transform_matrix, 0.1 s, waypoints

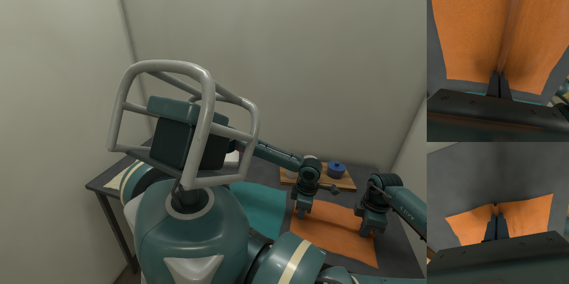R 480 -302 13, 0 -1 -100, -95 -30 0, 2. L 424 -119 13, 0 0 -100, -96 -28 0, 2. Base. Camera -157 -260 635, 62 61 -49, 67 -74 -6
right matrix: 0.301 -0.954 0.000 0.480 -0.954 -0.301 -0.008 -0.302 0.008 0.003 -1.000 0.013; gripper: 0.002
left matrix: 0.285 -0.959 0.002 0.424 -0.959 -0.285 -0.002 -0.119 0.003 -0.002 -1.000 0.013; gripper: 0.002
base: 0.000 0.000 0.000

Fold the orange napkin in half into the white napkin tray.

right matrix: 0.297 -0.955 -0.003 0.480 -0.955 -0.297 -0.009 -0.303 0.008 0.005 -1.000 0.011; gripper: 0.000
left matrix: 0.280 -0.960 0.001 0.423 -0.960 -0.280 0.003 -0.119 -0.002 -0.002 -1.000 0.009; gripper: 0.000
base: 0.000 -0.001 -0.001
